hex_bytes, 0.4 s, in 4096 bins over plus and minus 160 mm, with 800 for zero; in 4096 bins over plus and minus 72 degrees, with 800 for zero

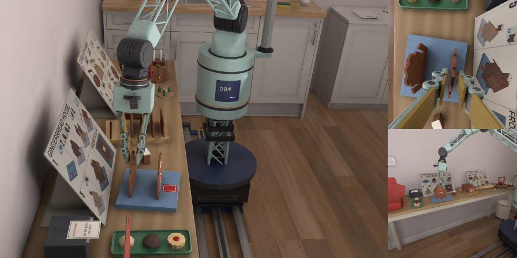R -154 810 1197, -1 98 -18, -100 -1 4, 21. Base. Camera 944, 3 50 86, 100 -6 0

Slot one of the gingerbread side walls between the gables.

8037FB777800800800E16800800800
